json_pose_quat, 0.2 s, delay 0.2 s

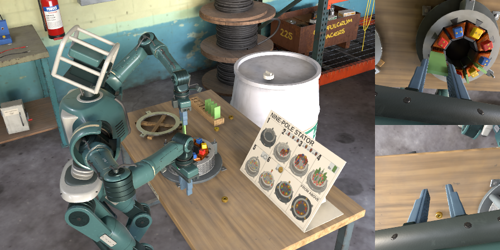R 361 -301 133, 1 0 -100, -49 87 0, 30. L 399 91 193, 1 0 -100, 18 -98 0, 33. Base. Camera 279 -1450 1130, 7 85 -53, 99 -12 -5
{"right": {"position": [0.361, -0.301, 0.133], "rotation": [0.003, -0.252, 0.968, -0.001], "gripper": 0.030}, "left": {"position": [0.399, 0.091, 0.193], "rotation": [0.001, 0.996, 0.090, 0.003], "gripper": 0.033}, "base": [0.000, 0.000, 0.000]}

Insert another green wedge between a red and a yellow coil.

{"left": {"position": [0.399, 0.091, 0.176], "rotation": [0.001, 0.996, 0.089, 0.003], "gripper": 0.026}}
